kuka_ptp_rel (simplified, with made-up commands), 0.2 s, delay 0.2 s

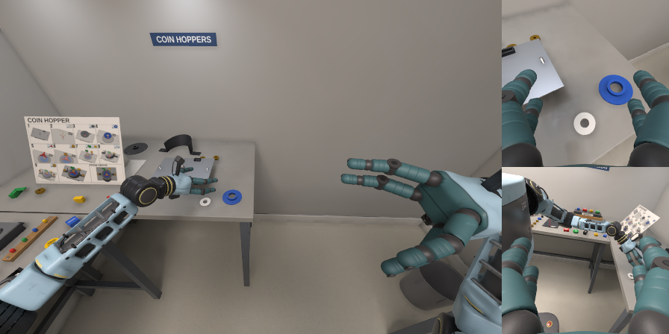R joints 8 30 43 141 132 -93 62, 266 -187 384, 11 99 -12, 98 -9 16, 112, tips 19 -66 131, 19 66 131, -19 66 131, -19 -66 131. L joints 40 42 -43 98 56 -41 90, 631 124 131, 68 -53 -50, -61 -79 0, 103, tips 19 59 131, 19 -60 132, -19 -60 132, -19 60 132. Torso joints 722. Base. Camera 138 -10 574, 77 -8 -63, -11 -99 0

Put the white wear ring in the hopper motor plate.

L: PTP_REL {A1 -1.96, A2 -1.08, A3 -0.87, A4 -2.78, A5 0.06, A6 3.40, A7 -2.46}
L: GRIP(70.3)
L: SET_thumb({thumb_x 0.0, thumb_y -6.7, thumb_z -0.1})
L: SET_index({index_x 0.0, index_y 6.6, index_z -0.1})
L: SET_middle({middle_x 0.0, middle_y 6.6, middle_z -0.1})
L: SET_ring({ring_x 0.0, ring_y -6.6, ring_z -0.1})
